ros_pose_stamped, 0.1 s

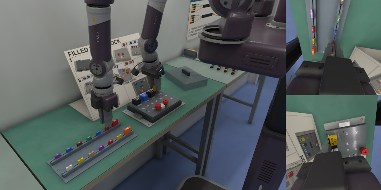R 373 1 72, -5 -25 -97, -99 16 1, 27. L 392 321 57, 0 0 -100, 98 -18 0, 16. Base. Camera -96 810 554, 48 -72 -49, -83 -56 1
right_pose: {position: {x: 0.3733, y: 0.0014, z: 0.0718}, orientation: {x: 0.643, y: -0.756, z: 0.079, w: 0.099}}
right_gripper: {position: 0.0268}
left_pose: {position: {x: 0.3924, y: 0.3210, z: 0.0574}, orientation: {x: 0.767, y: 0.642, z: 0.002, w: 0.000}}
left_gripper: {position: 0.0164}
base: {forward: 0.0000, left: 0.0000, turn_left: 0.000}

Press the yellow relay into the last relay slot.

right_pose: {position: {x: 0.3734, y: 0.0018, z: 0.0651}, orientation: {x: 0.643, y: -0.755, z: 0.079, w: 0.098}}
right_gripper: {position: 0.0000}
base: {forward: 0.0000, left: -0.0001, turn_left: 0.000}
